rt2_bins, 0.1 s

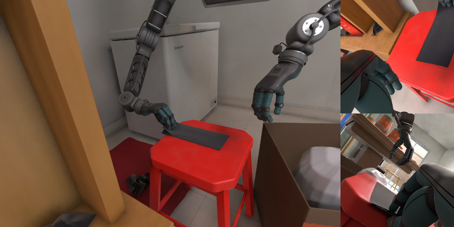R 331 -299 474, 29 59 -75, 33 68 66, 6, tips 15 34 124, 21 55 126, 4 55 125, -13 55 122. L 453 11 579, 6 12 -99, -47 88 8, 38, tips 14 -20 124, 21 -73 125, 4 -74 125, -13 -73 122. Base. Camera 949 -189 819, -89 -16 -42, -13 99 -9

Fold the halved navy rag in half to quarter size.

0 128 128 128 128 128 128 255 128 130 128 128 127 128 128 127 128 128 126 128 128 128 128 128 128 128 154 128 128 128 128 128 128 128 128 128 128 128 128 128 128 128
